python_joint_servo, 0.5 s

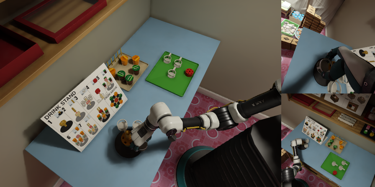R joints 22 7 93 19 -80 -18, 547 -237 952, -1 0 -100, 94 35 0, 48, tips 15 12 124, 24 75 125, 7 76 125, -10 42 56, -22 42 51. Torso joints 459. Base. Camera 610 -32 1745, -14 -52 -84, -97 26 0
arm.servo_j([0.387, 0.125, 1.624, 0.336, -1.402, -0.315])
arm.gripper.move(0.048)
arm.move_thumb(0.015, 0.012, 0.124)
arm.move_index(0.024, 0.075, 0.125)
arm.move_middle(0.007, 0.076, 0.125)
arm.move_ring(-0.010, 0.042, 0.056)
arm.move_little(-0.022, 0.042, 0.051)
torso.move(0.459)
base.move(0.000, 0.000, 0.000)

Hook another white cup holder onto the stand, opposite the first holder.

arm.servo_j([0.518, 0.080, 1.396, 0.375, -1.340, -0.485])
arm.gripper.move(0.034)
arm.move_thumb(0.016, 0.035, 0.121)
arm.move_index(0.023, 0.063, 0.123)
arm.move_middle(0.006, 0.065, 0.122)
arm.move_ring(-0.011, 0.042, 0.056)
arm.move_little(-0.021, 0.041, 0.051)
